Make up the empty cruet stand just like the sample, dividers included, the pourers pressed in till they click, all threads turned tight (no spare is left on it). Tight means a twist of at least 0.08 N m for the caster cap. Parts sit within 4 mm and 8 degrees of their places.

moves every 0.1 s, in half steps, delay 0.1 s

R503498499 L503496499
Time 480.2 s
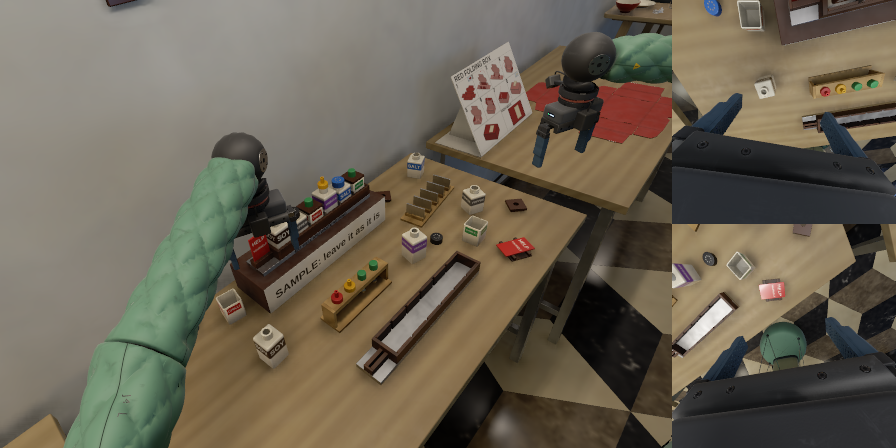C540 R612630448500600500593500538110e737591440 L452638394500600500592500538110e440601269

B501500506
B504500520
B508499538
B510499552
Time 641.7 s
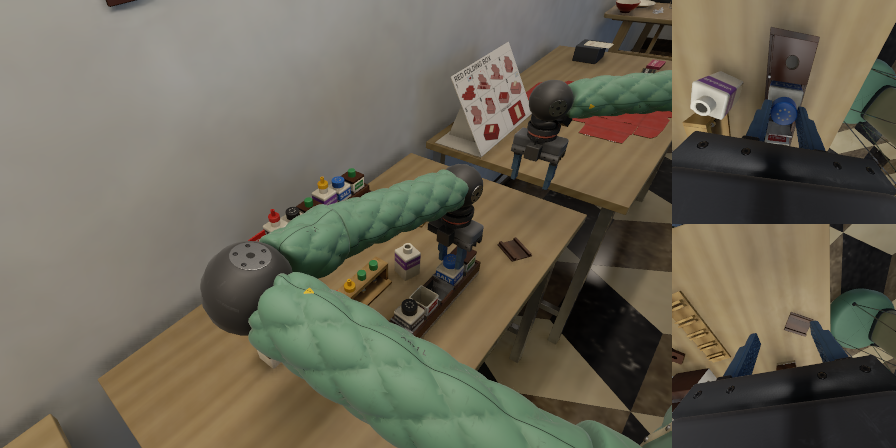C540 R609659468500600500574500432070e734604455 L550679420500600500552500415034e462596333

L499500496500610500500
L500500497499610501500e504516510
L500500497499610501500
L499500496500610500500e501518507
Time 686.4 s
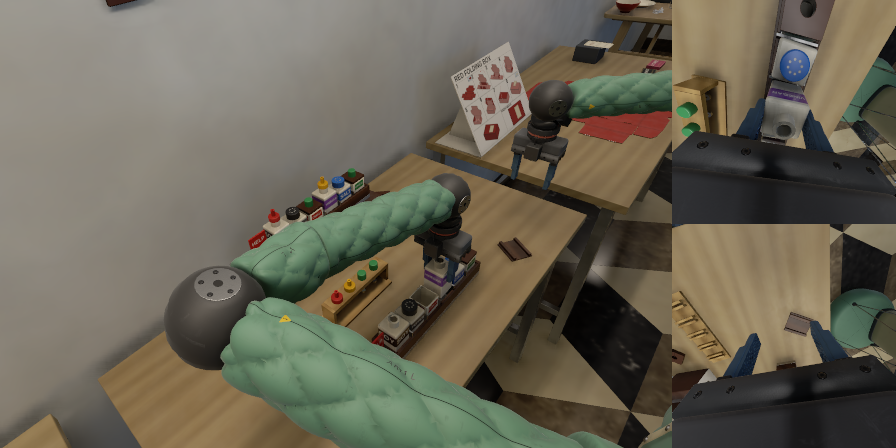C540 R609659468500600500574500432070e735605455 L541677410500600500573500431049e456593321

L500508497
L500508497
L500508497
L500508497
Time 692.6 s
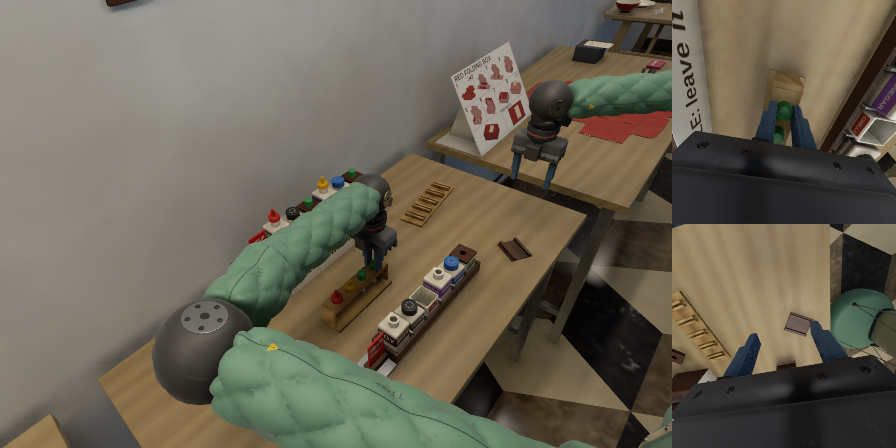C540 R609659468500600500574500432070e735605455 L505684427500600500573500431020e452600315

L500464497
L500448497
L500442497
L500438497e507476505
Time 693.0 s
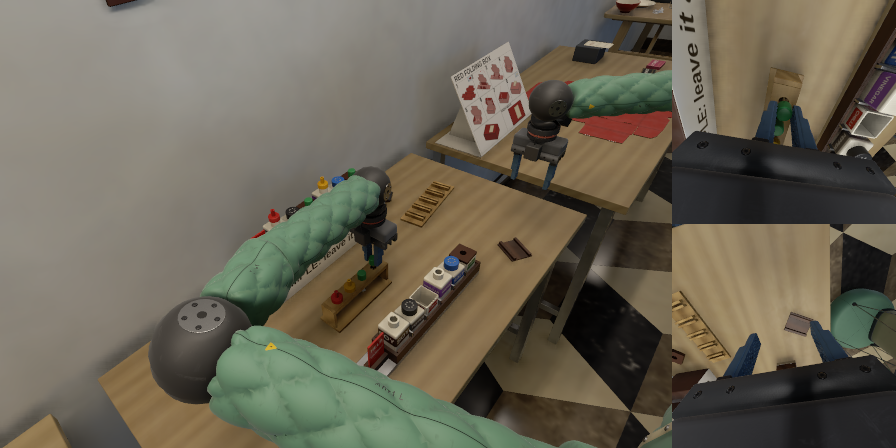C540 R609659468500600500574500432070e735605455 L505677427500600500573500431020e452597314

L503436497e508474506
L518436500e511474512
L540434499e514474519
L575440503e525472540
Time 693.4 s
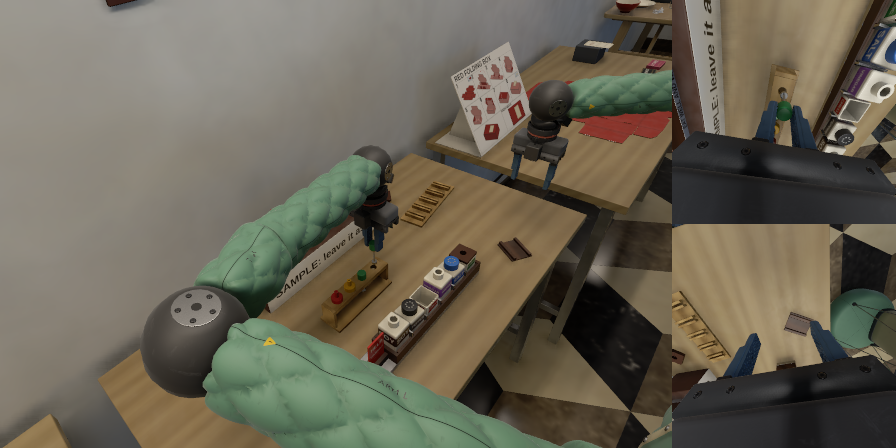C540 R609659468500600500574500432070e735605455 L508664427500600500573500431020e454590314

L603450505e534474556
L619464507e541480570
L623478506e543486572
L622488504e547488574
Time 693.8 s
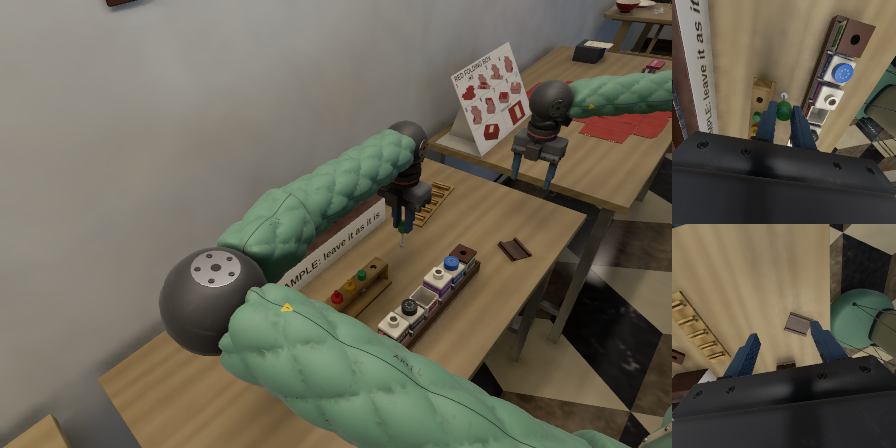C540 R609659468500600500574500432070e735605455 L530655429500600499573500431020e461583326

L619498504e548496575
L607510503e548502572
L591518502e542512565
L562528501500500500500e531518550
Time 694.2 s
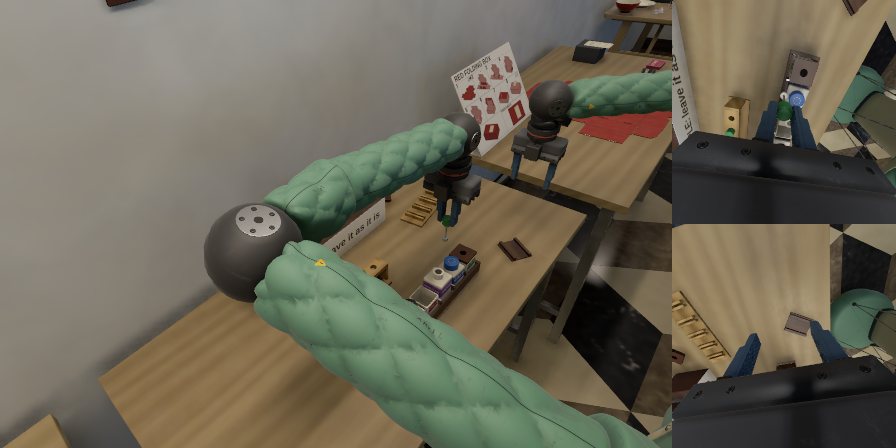C540 R609659468500600500574500432070e734604455 L553656430500600499573500431020e471581339

L537534499
L516530499
L506520498
L500514497
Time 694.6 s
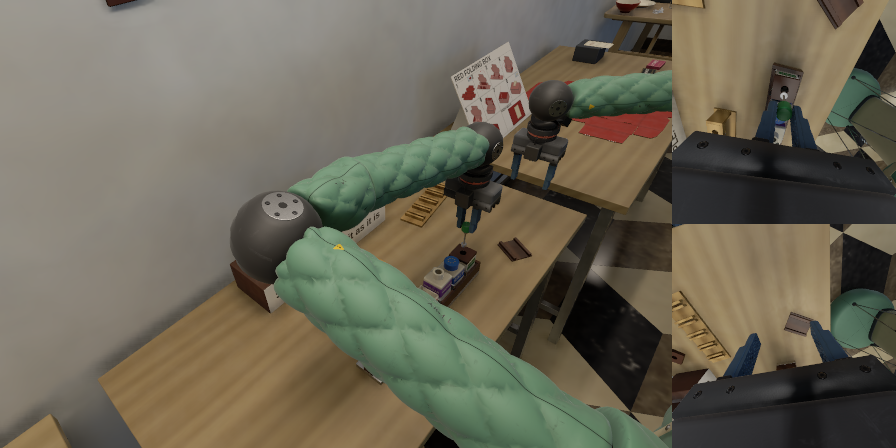C540 R609659468500600500574500432070e734604455 L560664431499600499573500431020e473584343

L500510497
L500504497
hold
hold
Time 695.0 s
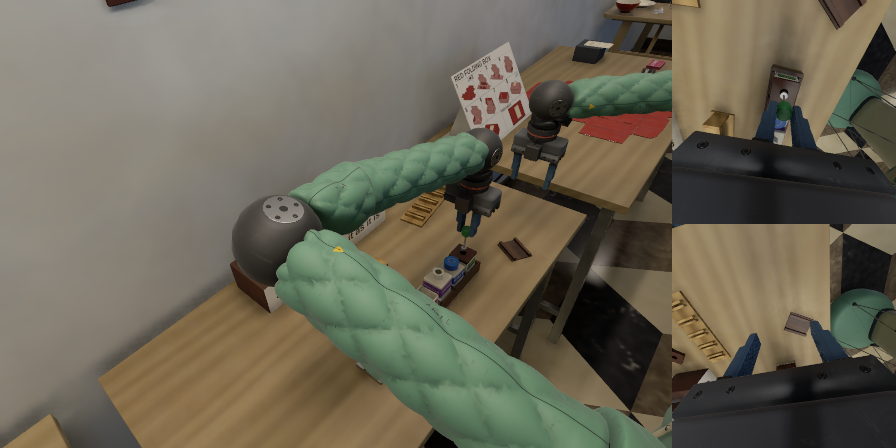C540 R609659468500600500574500432070e734604455 L561665431500600499573500431020e473585344

L497498497
hold
hold
L499498496
hold
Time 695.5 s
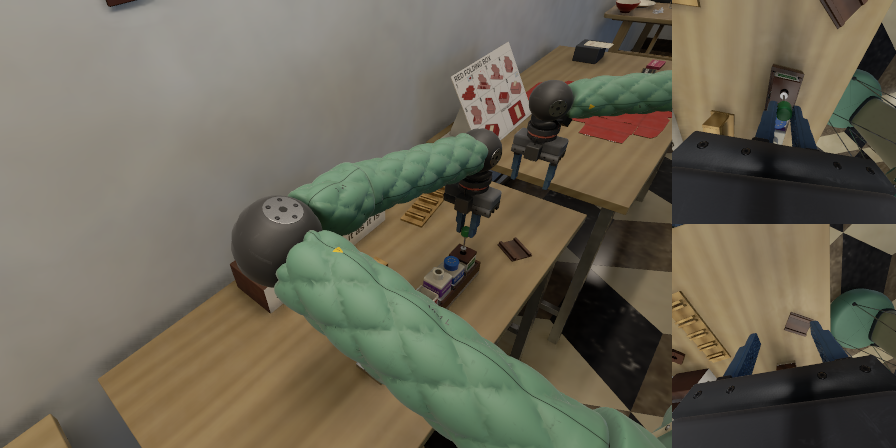C540 R609659468500600500574500432070e734604455 L560666431500600499573500431020e473586343

hold
L499496499
hold
L500498497
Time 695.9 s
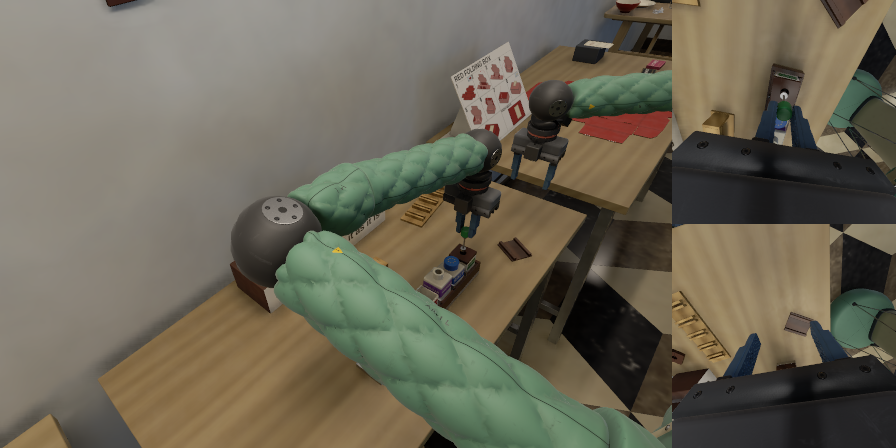C540 R609659468500600500574500432070e734604455 L560666431499600499573500431020e473586343

L502502496
L502504496
L500506497
L500508497
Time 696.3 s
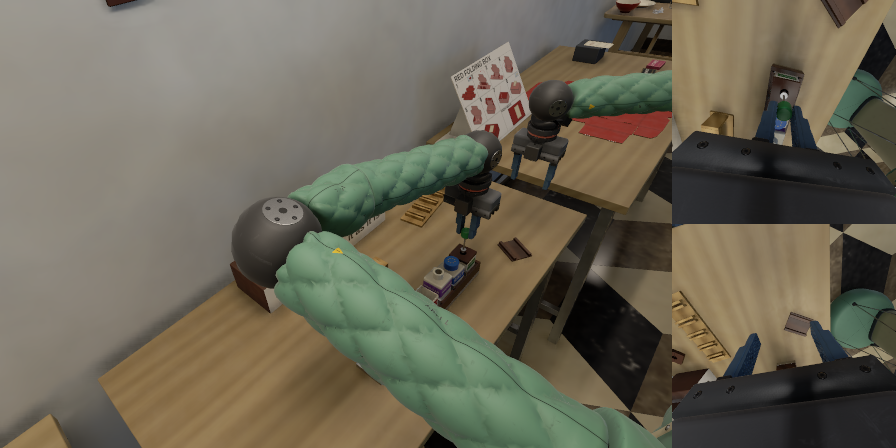C540 R609659468500600500574500432070e734604455 L560667431499600499573500431020e473586344

L500508497
L500508497
L500508497
L500508497
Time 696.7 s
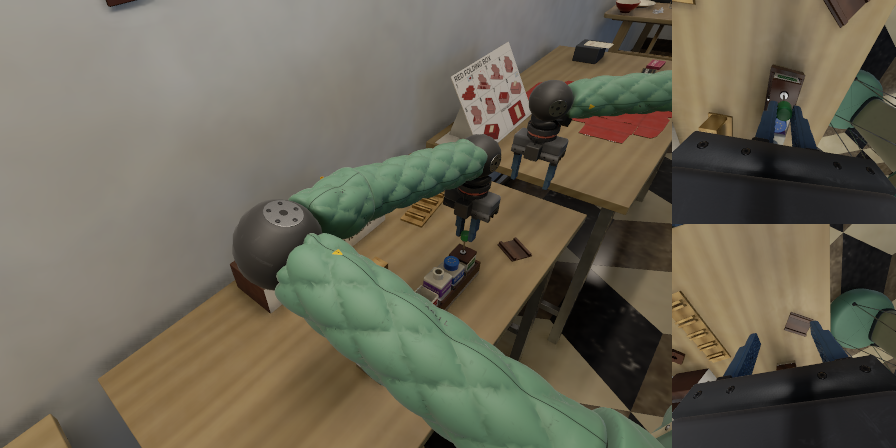C540 R609659468500600500574500432070e734604455 L560669431499600499573500431020e472588344

L500508497
L500508497
L499508499
L499508499
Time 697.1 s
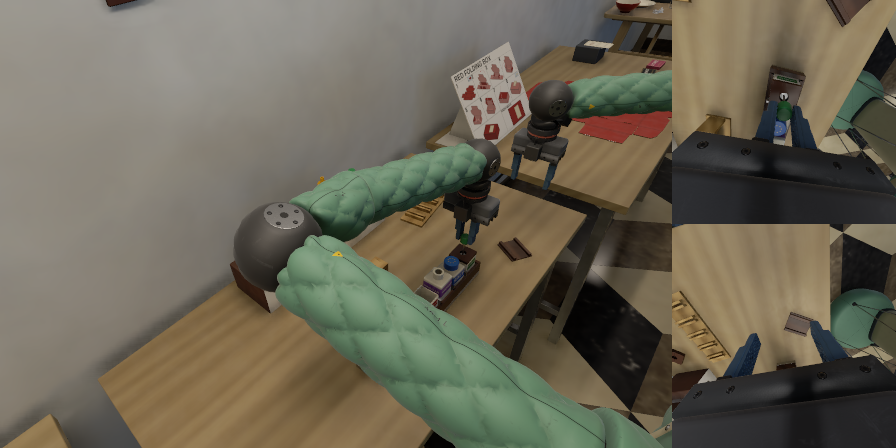C540 R609659468500600500574500432070e734604455 L560672431499600499573500431020e472589345

L500508497501500499500
L500508497e504508507
L500508497e504508507
L500506497
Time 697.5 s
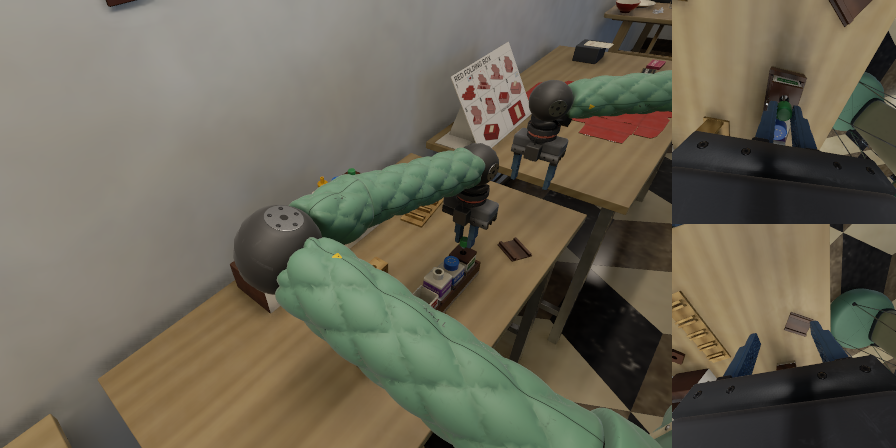C540 R609659468500600500574500432070e734605455 L560674431500600500573500431020e472590345

L499508496
L497508497
L500508497
L500508497
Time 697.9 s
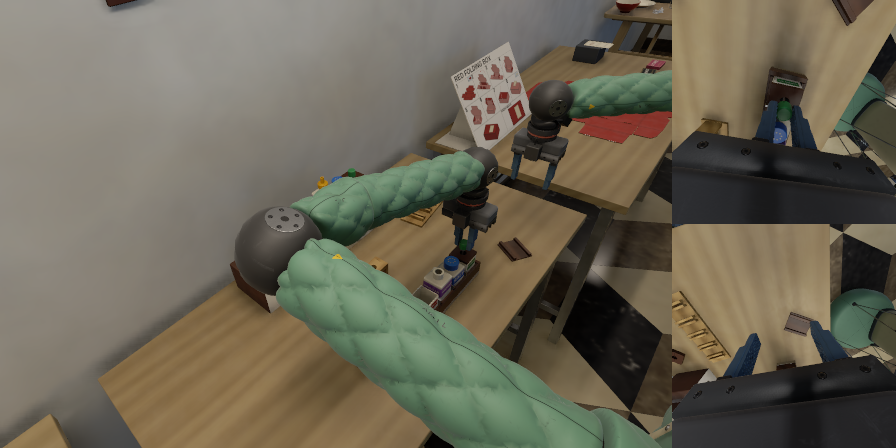C540 R609659468500600500574500432070e734605455 L560676431500600500573500431020e472591345

L500508497
L500508497
L500508497
L500508497
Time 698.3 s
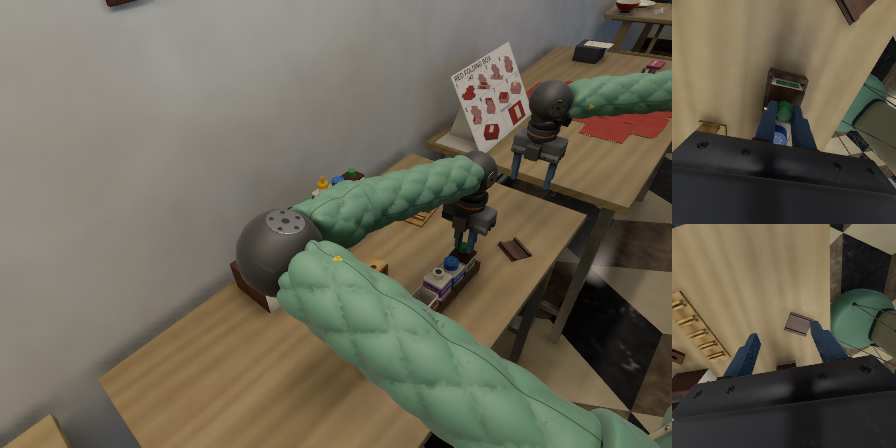C540 R609659468500600500574500432070e734605455 L560679431500600500573500431020e472593345

L499508499
L499506499
L500502497
L500500497500500500510
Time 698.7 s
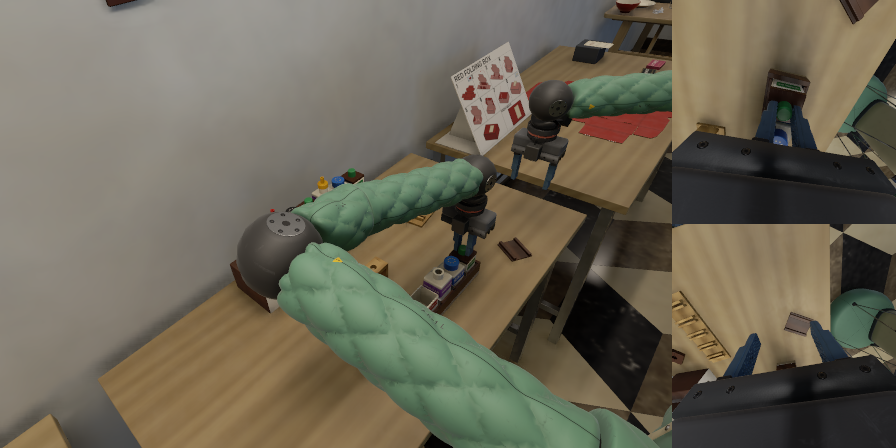C540 R609659468500600500574500432070e734605455 L560680431500600500573500431020e472594346

L500498497500500500509
hold
hold
hold
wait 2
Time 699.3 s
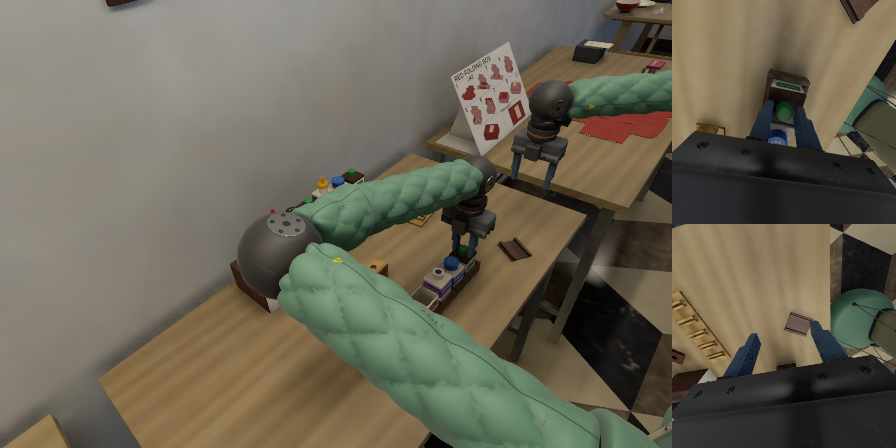C540 R609659468500600500574500432070e734605455 L560681431500600500573500431029e472594346

hold
hold
hold
L501496499
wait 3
L500480497
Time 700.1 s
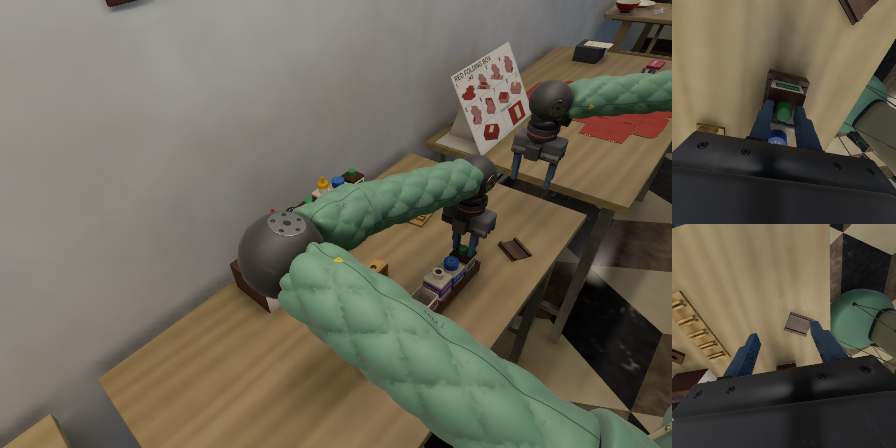C540 R609659468500600500574500432070e734605455 L561680431500600500573500431029e472594346

R496496498500500500489 L499460496
R484496506500502500500 L488442487e495474486
R465496518500508500500 L470434476500500500540e483472469
R437498532500524500500 L442436456500500500540e464474441
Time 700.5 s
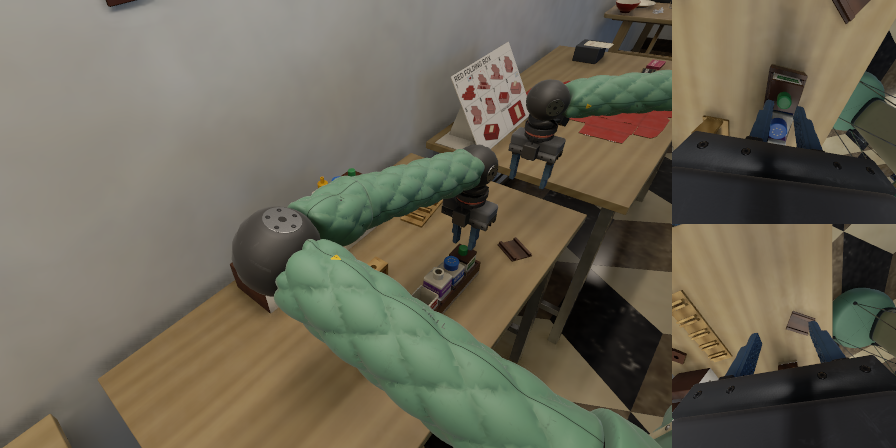C540 R604659471500600500571500429059e731604457 L556668428500600500573500431029e470588341

R417500542500540500500 L419450439500500500540e448484418
R406502548501558499500 L402460426500500500537e439494402
R409500548503572500500 L401470422e441502397
R416500548501580501500 L402478423e446508398
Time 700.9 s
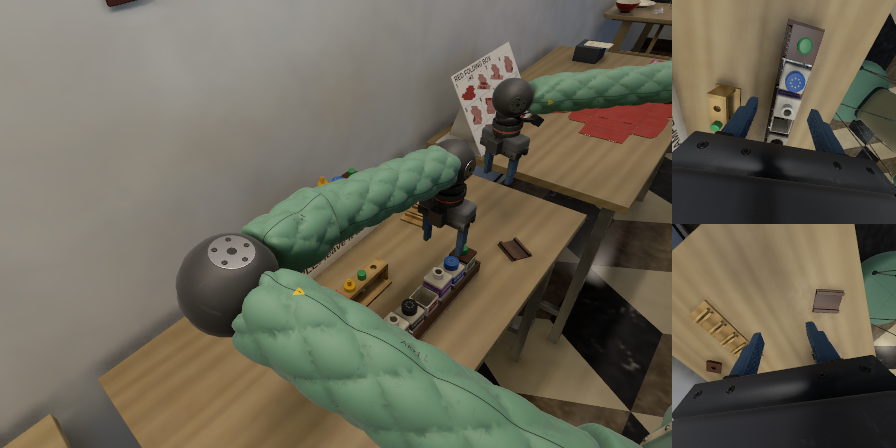C540 R587660480501600500540500408059e713600463 L539662415500600500573500431070e458585320

R421502546501586501500 L401482422e450508389
R425502542501588501500 L401488422e457514391
R425506540501592501500 L398490422e458516384
R428506537501592499500 L400492423e465522389
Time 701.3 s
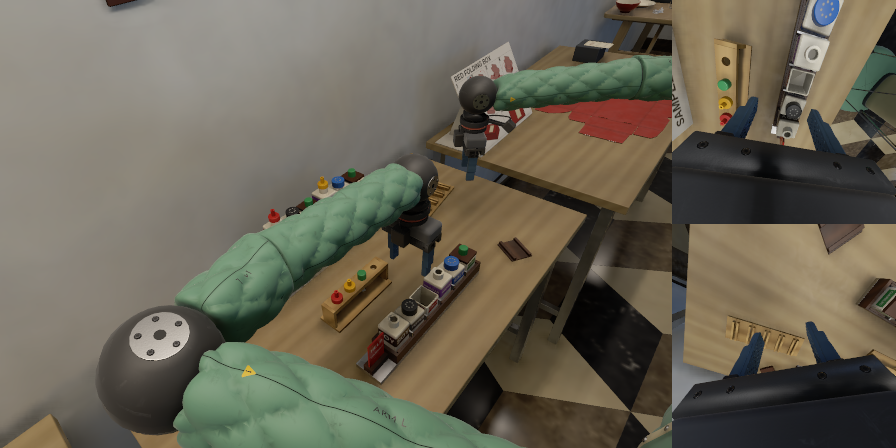C540 R571662489500600500476499403059e696599467 L518659398500600500573500431070e448586294

R431508537501592499500 L400492423e471524389
R433508536501594501500 L401496422e477526390
R434508537501598501500 L400496421e482528387
R437510535501596501500 L400496423e488530390
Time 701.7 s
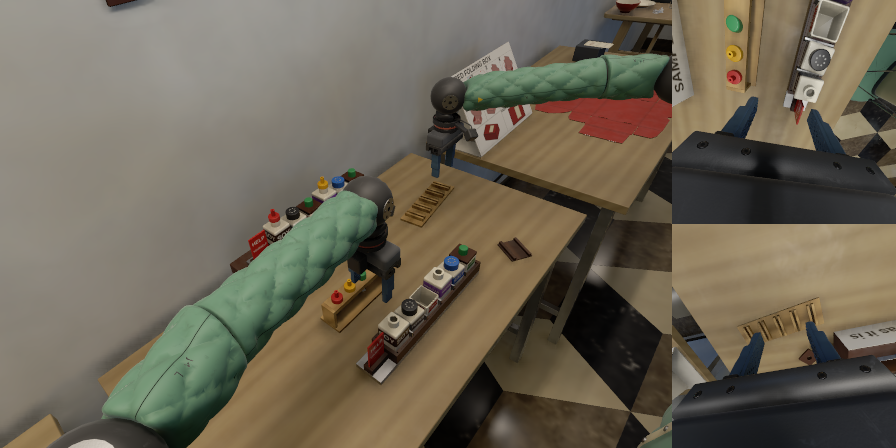C540 R556664497500600499420500440059e679597469 L497659382500600500573500431070e443591268

R439512533501596499500 L400496423e492532392
R440514535501598499500 L398498422e498532395
R441516533501596501500 L400500423e503528401
R444520534501596501500 L400498423e507530405
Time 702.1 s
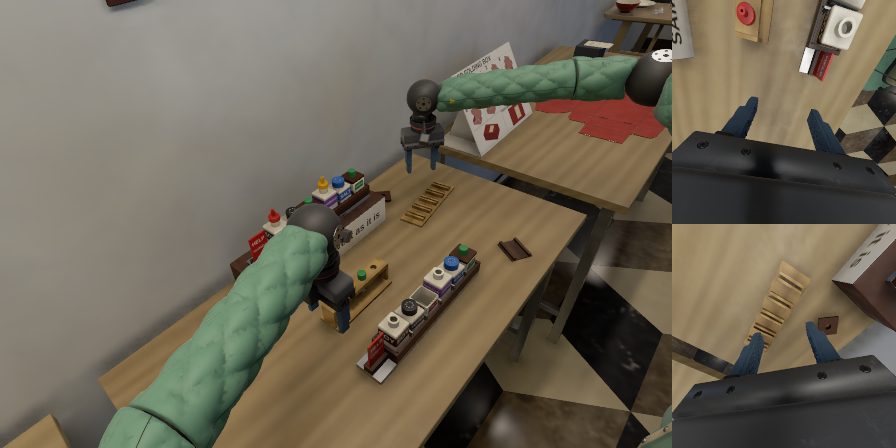C540 R543668504500600500400500506059e664598469 L475659366500600500573500431070e443597243

R446520532501596501500 L404496425e509532411
R447524531500596500500 L411498430e511528426
R447528531500596500500 L417498437e512522438
R447536531501596501500 L432498448
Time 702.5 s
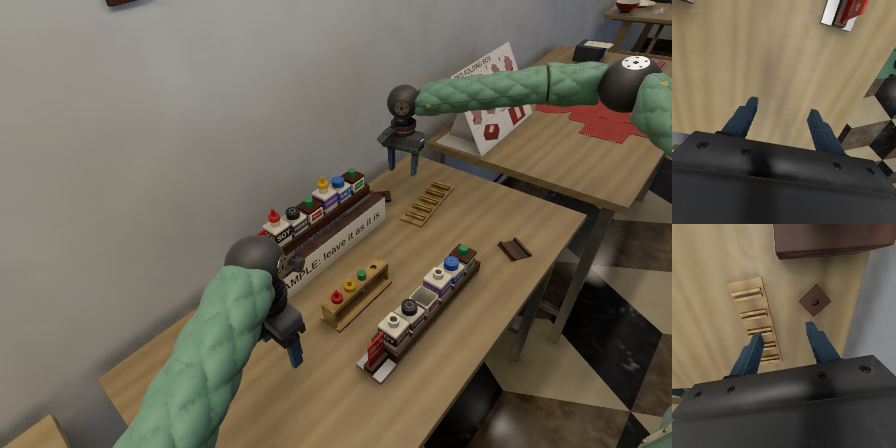C540 R529674512500600499434501575059e649600468 L453659349500600500573500431070e447603224

R452542530503594500500 L448496460
R459550526500584500500 L466496474
R465554521501570501500 L480496483
R479556513501546501500
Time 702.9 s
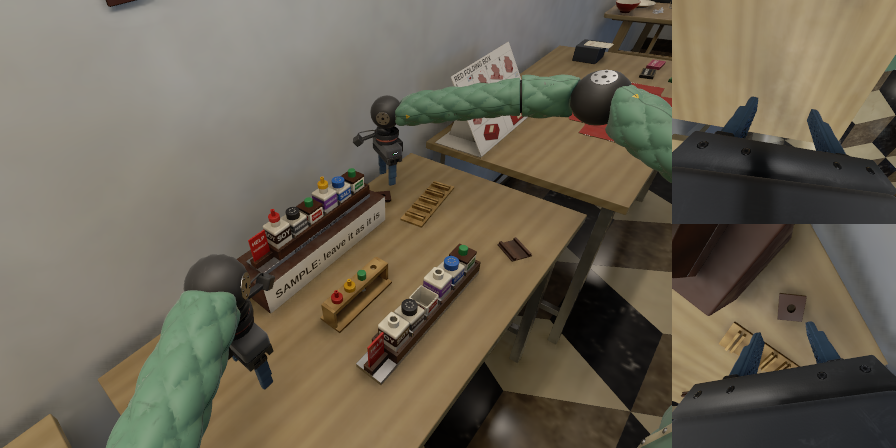C540 R521684517500600500480500598059e636606465 L447659344500600500573500431070e448606218

R491550505501524501500 L502496496
R500536503500510500500
R503524500
R501512499
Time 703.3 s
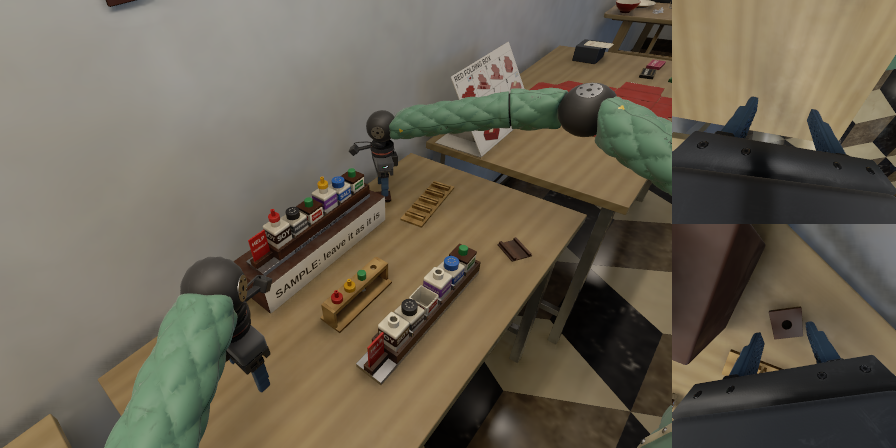C540 R519693518500600500492500600059e632610465 L446659344500600500573500431070e449606217

R503510497
R503504500
R503500500
hold
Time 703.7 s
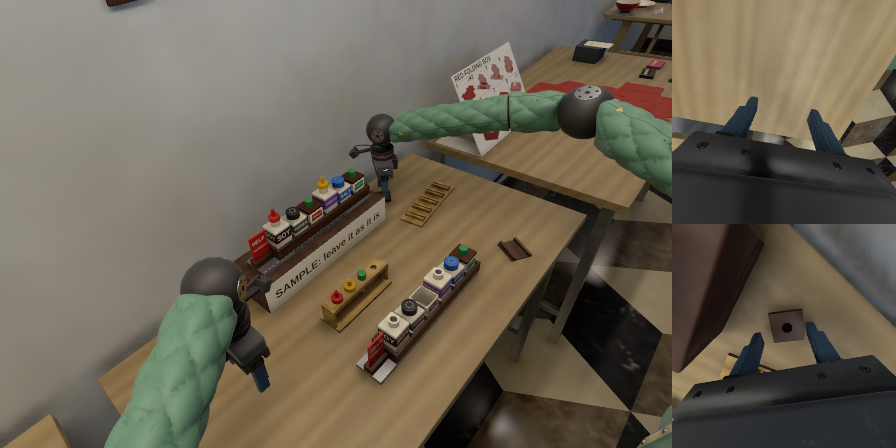C540 R519694518500600500491500600059e632611465 L446659344500600500573500431070e449606217

hold
L501496499
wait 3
R506498500 L504496502
R508498500 L505496503
hold
L504496499
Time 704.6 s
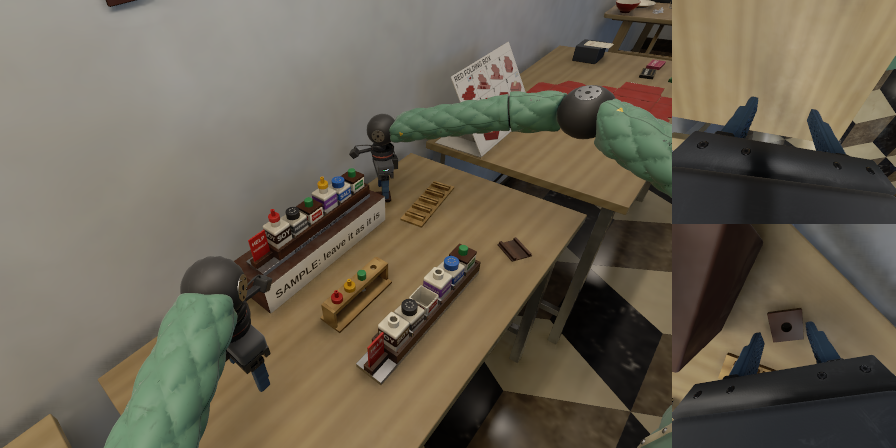C540 R520694518500600500491500600059e633611465 L447659344500600500573500431070e448606218

hold
hold
R500502503501508501500
R500508506501516501500
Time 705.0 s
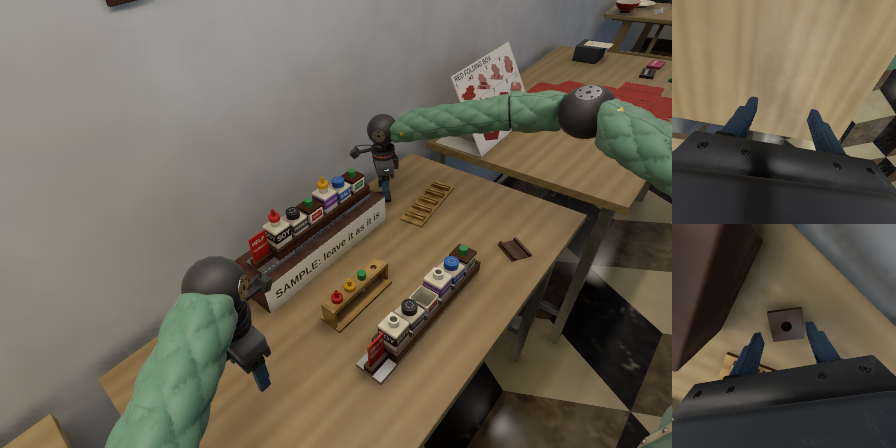C540 R520694518500600500492500600059e633612465 L447659344500600500573500431070e448606217

R498516504500514500500
R499520501500508500500
R501518499500504500500
R503512500500502500483
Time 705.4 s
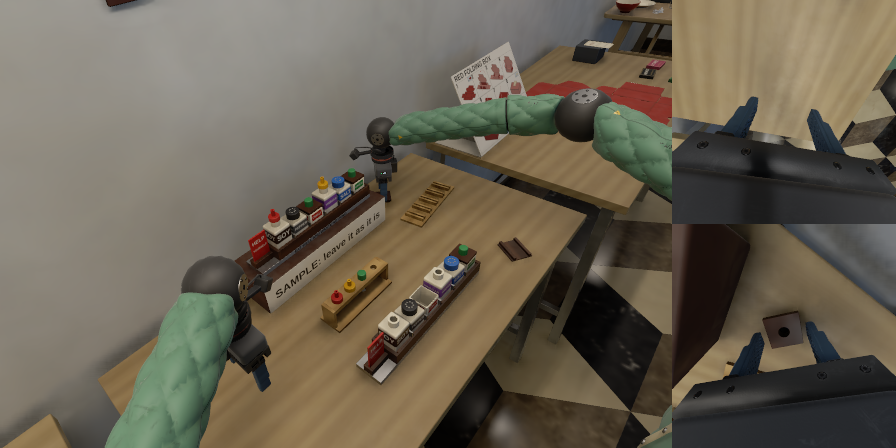C540 R519699519500600500501500600059e631614465 L447659344500600500573500431070e448606217

R503504500
hold
hold
R503498497
